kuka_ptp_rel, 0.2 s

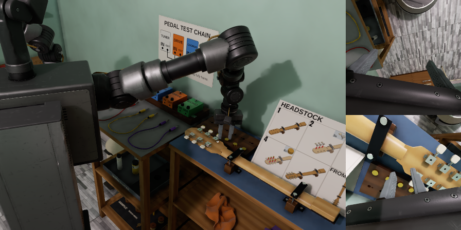R joints 37 123 -85 109 -43 12 102, 107 -697 113, 0 0 -100, 34 94 0, 32. L joints 129 -14 -128 98 -37 32 -156, 453 -52 211, 0 0 -100, 0 100 0, 110. Torso joints 777. Base. Camera -745 -138 829, 79 -30 -53, -33 -94 3

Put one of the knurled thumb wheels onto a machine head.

R: PTP_REL {A1 -4.05, A2 -1.71, A3 -1.08, A4 -7.95, A5 3.95, A6 5.34, A7 -25.71}
